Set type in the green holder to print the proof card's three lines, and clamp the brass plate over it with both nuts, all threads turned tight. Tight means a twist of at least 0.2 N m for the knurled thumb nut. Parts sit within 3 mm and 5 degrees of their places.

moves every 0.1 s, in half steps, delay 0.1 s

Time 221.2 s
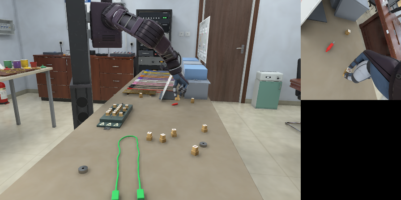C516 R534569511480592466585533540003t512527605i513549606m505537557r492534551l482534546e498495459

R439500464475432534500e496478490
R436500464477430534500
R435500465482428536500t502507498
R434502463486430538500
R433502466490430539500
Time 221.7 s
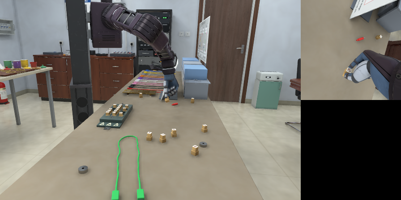C516 R519569502485577438540562568003t512527604i513549606m505537557r492534551l482534546e496491457

R433500466493430539500
R432500470497430541500
R430500472501430543500
R429500473505432544500
R430500475511432544500
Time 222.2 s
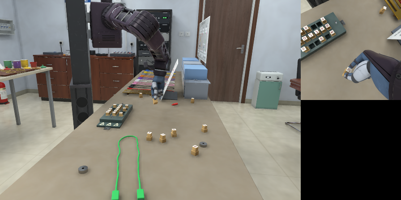C516 R503569493500572431477568570003t513527604i513549606m505537557r492534551l482534546e493489455

R427500477517434545500
R427502480519436545500
R424502486522438545500
R424502489528440545500
R424502491531442545500
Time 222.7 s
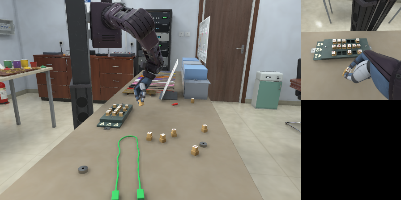C516 R486570488507582443423541549003t513527604i513549606m505537557r492534551l482534546e489487452

R425506493535446544500
R434512496532456538500
R450520499527468529500
R469526502518480519500
R486526502
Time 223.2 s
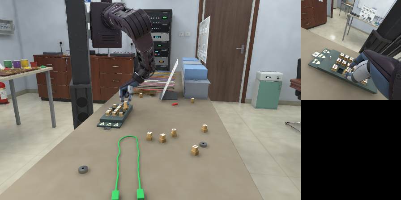C516 R470572488497595468402503519003t513527604i513549606m505537557r492534551l482534546e487488451

R497522503
hold
R500504503
hold
Rt500507499i501492497
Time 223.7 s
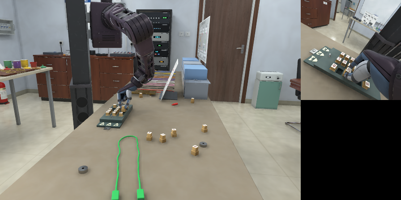C516 R468577488494596472401498515003t513527604i513549606m505537557r492534551l482534546e488491453

hold
hold
hold
hold
R500500503500500503500
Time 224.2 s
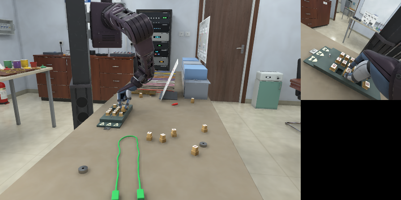C516 R468577488494596472401498515004t513526605i513548606m505537557r492534551l482534546e488491453

R500502506500498508500
R500504506498496510500
R501506504
R500506503
R499508501
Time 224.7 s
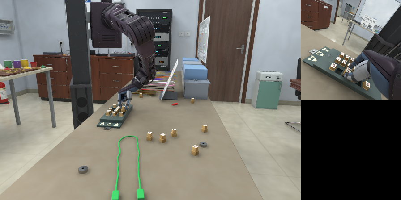C516 R468578488490595471401494513004t513526605i513548606m505537557r492534551l482534546e489493454

R499510501
R501512501
R500500503
Ri501495499
R499498501
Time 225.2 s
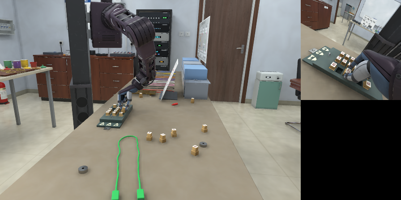C516 R468578488490595471401493513004t513525606i513547605m505537557r492534551l482534546e490494454

hold
hold
hold
hold
R501500501499500499500
R501502501499498496500
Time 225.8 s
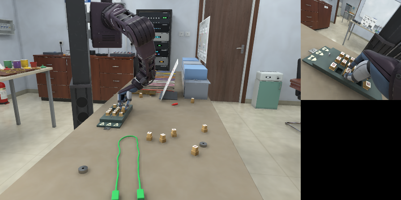C516 R468578488490595471401494513004t513526605i514548606m505537557r492534551l482534546e490494454

hold
hold
R499500501
R499502501
R499506501
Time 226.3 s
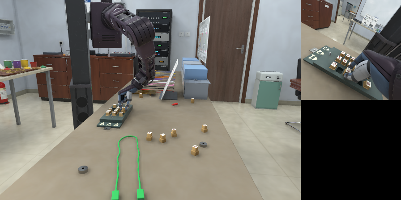C516 R468579488492595470401496512004t513526605i514548606m505537557r492534551l482534546e490494454

R500510503
R500512503
R501510501
R500506500
R499500501
